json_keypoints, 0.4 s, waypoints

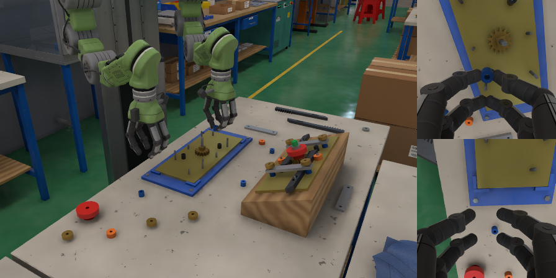R 480 -162 110, 0 0 -100, 88 48 0, 26, tips 18 -21 146, 18 21 147, -18 21 147, -18 -21 147. L 441 95 111, 0 0 -100, -98 -22 0, 9, tips 18 13 146, 18 -13 146, -18 -6 144, -18 6 144. Base. Camera 1336 -477 598, -77 45 -45, 51 86 0
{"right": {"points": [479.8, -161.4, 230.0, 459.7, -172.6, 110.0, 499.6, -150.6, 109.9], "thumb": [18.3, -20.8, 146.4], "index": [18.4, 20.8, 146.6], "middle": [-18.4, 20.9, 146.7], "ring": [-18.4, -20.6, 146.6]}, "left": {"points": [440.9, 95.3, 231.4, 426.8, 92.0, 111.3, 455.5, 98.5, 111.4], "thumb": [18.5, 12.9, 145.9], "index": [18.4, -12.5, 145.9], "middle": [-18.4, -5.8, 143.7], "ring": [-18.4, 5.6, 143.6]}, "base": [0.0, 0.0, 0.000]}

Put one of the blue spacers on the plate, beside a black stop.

{"right": {"points": [479.0, -161.4, 230.4, 459.1, -172.7, 110.4, 499.0, -150.6, 110.4], "thumb": [18.3, -20.5, 146.4], "index": [18.4, 20.9, 146.6], "middle": [-18.4, 20.6, 146.6], "ring": [-18.4, -20.7, 146.6]}, "left": {"points": [440.2, 95.1, 231.7, 430.5, 92.9, 111.7, 450.5, 97.5, 111.7], "thumb": [18.5, 1.5, 140.6], "index": [18.4, 4.2, 138.5], "middle": [-18.4, 4.2, 139.2], "ring": [-18.4, -4.3, 139.1]}, "base": [5.4, -14.0, 0.139]}
